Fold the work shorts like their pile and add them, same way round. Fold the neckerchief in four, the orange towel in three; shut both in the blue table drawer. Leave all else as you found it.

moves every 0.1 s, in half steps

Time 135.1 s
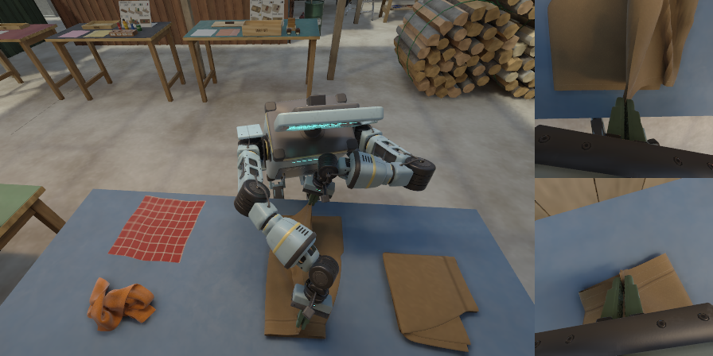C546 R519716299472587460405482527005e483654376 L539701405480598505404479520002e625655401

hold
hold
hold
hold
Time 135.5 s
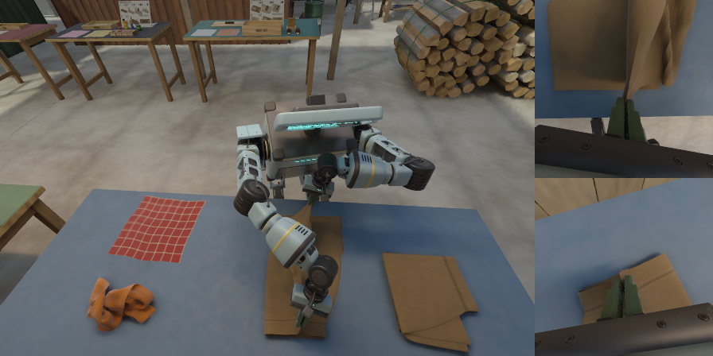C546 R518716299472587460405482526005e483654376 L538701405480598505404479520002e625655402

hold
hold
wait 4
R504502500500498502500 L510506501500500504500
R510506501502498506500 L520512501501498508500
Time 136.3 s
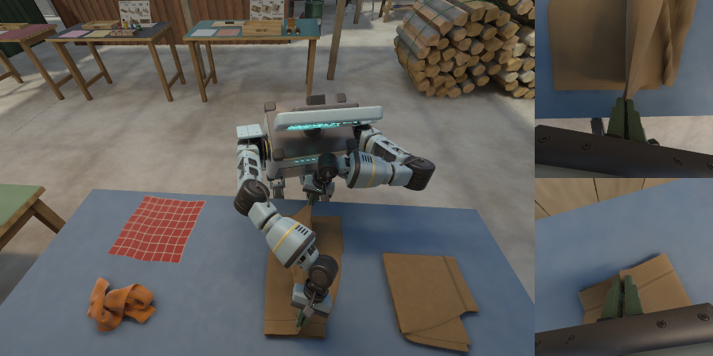C546 R519716299472587459405482526005e483654376 L539701405479598505404479520002e626656402

R516510501501496510500 L532518502503496512500
R518510499501494514500 L542524503503496514500
R518512499503492514500 L542528503503496514500
R518514501503492514500 L540532503503496516500
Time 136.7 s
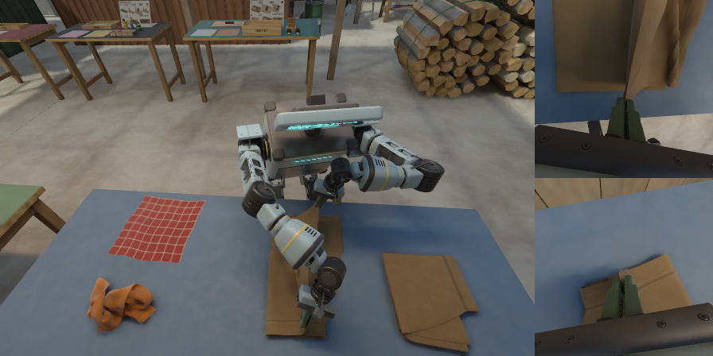C546 R522718299467585459406474522005e491658377 L546705405471595505406470517002e639663406

R516516501503492514500 L538534503503496516500
R516516501503492514500 L538536503503494516500
R514518501503492514500 L534536504503496516500
R512518499501494516500 L532538504503496516500
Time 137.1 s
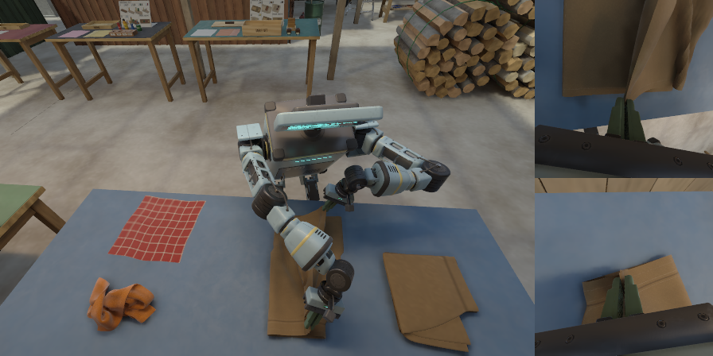C546 R525722299461582459408464516005e498662378 L554713406459591505410459512002e653674415

R512518501501494516500 L530542502503496516500
R512518501501494514500 L528544502503498516500
R510520501501494514500 L524544504503498516500
R508520501501494514500 L522544504503498516500e533530549
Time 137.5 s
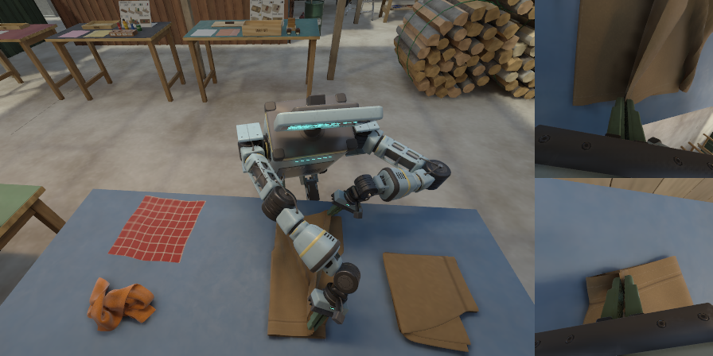C546 R528726299454578458412454511005e506669380 L561722406448586505415448509003e663683426

R506516500501496512500 L516536501503498512500
R504510500501496508500 L512526501501498508500
R502506500 L506514502
hold
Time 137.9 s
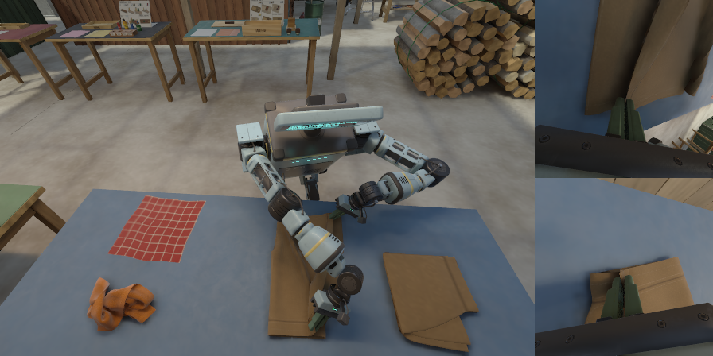C546 R529729299449575458416447508005e511673382 L564730407442581505419442507003e667687433

hold
L500500500
hold
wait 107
R500500500500500500513 L500500500500500502514
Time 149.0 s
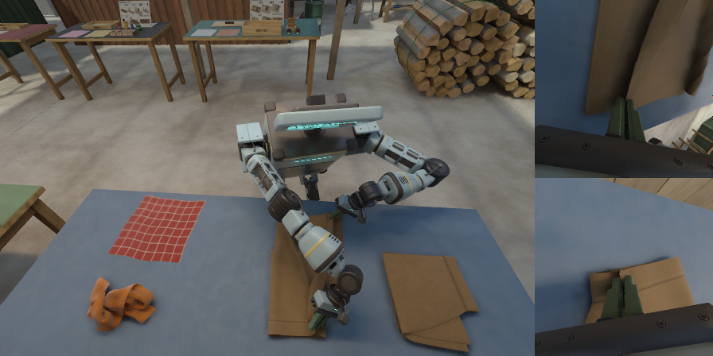C546 R529729299449575458415447508005e511673382 L564730407442581505419442507003e667687433

hold
hold
L500500500
hold
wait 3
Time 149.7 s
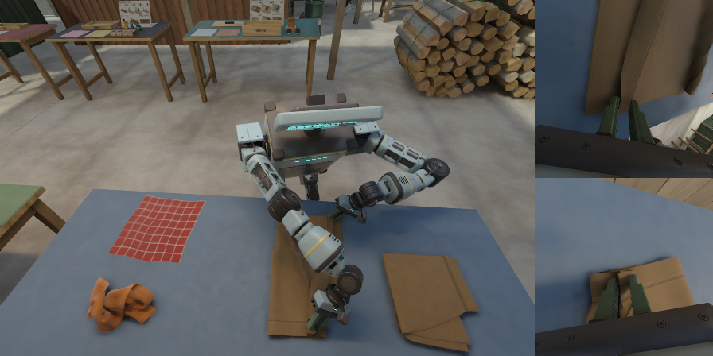C546 R529729299449575458415447508018e511673382 L564730407441581505420441507017e667687433

R508500499500500496500 L510500499500500496500
R518502497499500490500 L520500497501502492500
R530502498499500484500 L532500498499502488500
R534500496497500482500 L540502499499500484500
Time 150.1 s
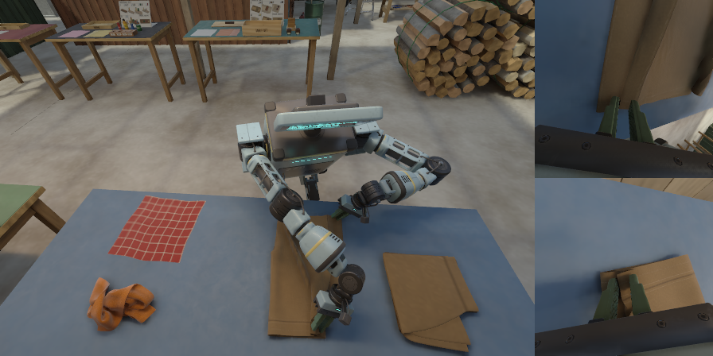C546 R533729299454578457412453508018e512673383 L568730407446584506417445508017e668685434

R536498499497500480500 L542500499497500482500
R536496499498500478504 L542498499497500482504
R534492497498500478500 L542494499499500484500
R534490497500500478505 L540490501499500486508
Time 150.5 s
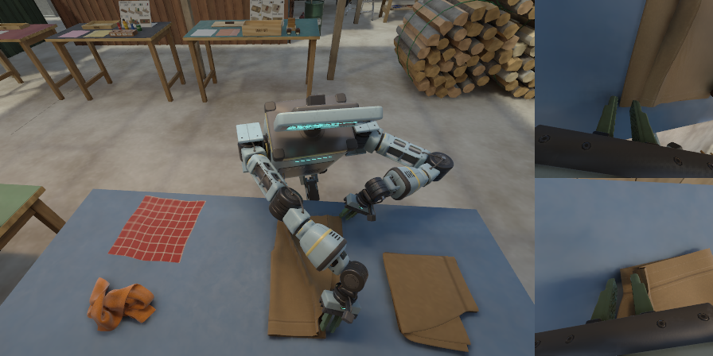C546 R542728298469584456405470509024e511671383 L579729407458591505410458509024e670682436

R532486498499500480500 L536486501499500486500
R526482500497500480506 L532482500499500486506
R516476503498500478500 L528476500499500486500
R508472505498500478505e439468478 L522470500497500484505
